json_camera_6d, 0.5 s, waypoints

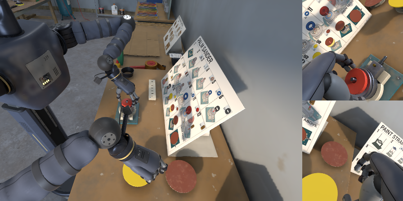R -14 223 490, -6 71 70, 98 19 -10, 38, tips 15 11 114, 15 84 115, 6 43 74, -10 40 66, -21 39 59. L -129 5 798, -7 72 69, -94 -27 19, 66, tips 15 -6 125, 24 -87 126, 6 -88 126, -10 -40 66, -21 -39 60. Base. Camera 656, 6 -71 -70
{"right": {"position": [-0.014, 0.223, 0.490], "rotation": [0.204, -0.680, 0.704, 0.977, 0.188, -0.102], "gripper": 0.038, "thumb": [0.015, 0.011, 0.114], "index": [0.015, 0.084, 0.115], "middle": [0.006, 0.043, 0.074], "ring": [-0.010, 0.040, 0.066], "little": [-0.021, 0.039, 0.059]}, "left": {"position": [-0.129, 0.005, 0.798], "rotation": [-0.325, 0.642, -0.694, -0.943, -0.274, 0.188], "gripper": 0.066, "thumb": [0.015, -0.006, 0.125], "index": [0.024, -0.087, 0.126], "middle": [0.006, -0.088, 0.126], "ring": [-0.010, -0.040, 0.066], "little": [-0.021, -0.039, 0.060]}, "base": [0.000, 0.000, 0.000]}

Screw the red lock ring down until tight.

{"right": {"position": [-0.014, 0.223, 0.490], "rotation": [0.204, -0.681, 0.703, 0.977, 0.188, -0.101], "gripper": 0.039, "thumb": [0.015, 0.011, 0.114], "index": [0.015, 0.083, 0.115], "middle": [0.006, 0.044, 0.073], "ring": [-0.010, 0.041, 0.065], "little": [-0.021, 0.039, 0.059]}, "left": {"position": [-0.129, 0.007, 0.797], "rotation": [0.655, 0.561, -0.506, -0.753, 0.426, -0.501], "gripper": 0.067, "thumb": [0.015, -0.005, 0.124], "index": [0.024, -0.088, 0.126], "middle": [0.006, -0.088, 0.126], "ring": [-0.010, -0.040, 0.066], "little": [-0.022, -0.039, 0.059]}, "base": [0.000, 0.000, 0.000]}
